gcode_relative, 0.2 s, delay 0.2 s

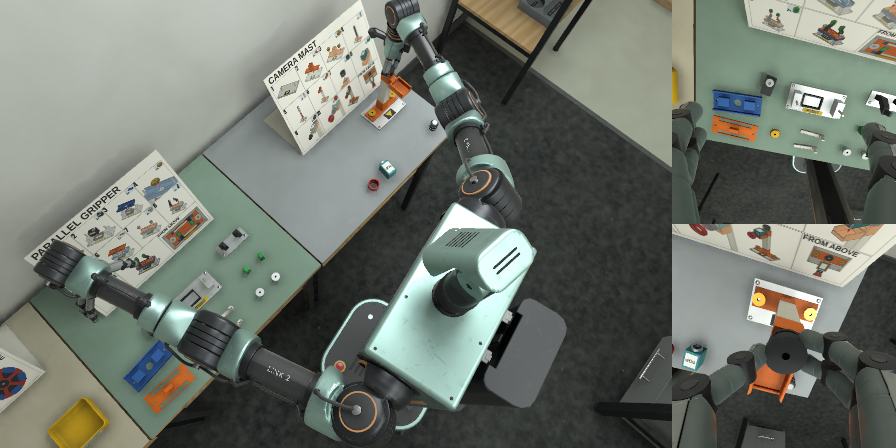R 494 -650 218, 0 1 -100, 15 -99 0, 23, tips 0 -21 145, 12 20 146, -12 19 146. L 695 318 306, 0 0 -100, 0 -100 0, 126, tips 0 75 145, 12 -74 147, -12 -74 147. Base. Camera 156 247 1434, 16 -30 -94, -84 -54 3

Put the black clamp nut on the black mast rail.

T1 G91 G1 X0.7 Y-0.6 Z0.0 A0.2 B0.5 C-24.5 S8.5
